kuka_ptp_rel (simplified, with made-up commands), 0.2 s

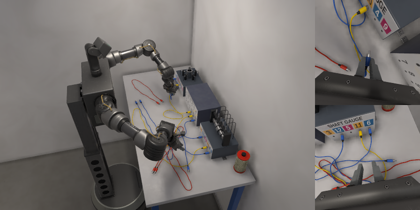R joints 95 61 -120 128 -48 -42 -36, 490 -362 122, 54 0 -84, 0 -100 0, 26. L joints 96 14 -126 88 -65 -11 28, 600 221 84, 26 25 -93, 69 -72 0, 13. Torso joints 942. Base. Camera 145 -1315 1413, 15 72 -67, 97 -24 -4

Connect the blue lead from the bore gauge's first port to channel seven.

R: PTP_REL {A1 -0.05, A2 -0.02, A3 0.00, A4 -0.04, A5 0.05, A6 -0.02, A7 -0.04}
L: PTP_REL {A1 -1.94, A2 0.83, A3 2.66, A4 -0.18, A5 0.67, A6 -3.05, A7 -8.78}
L: GRIP(0.0)
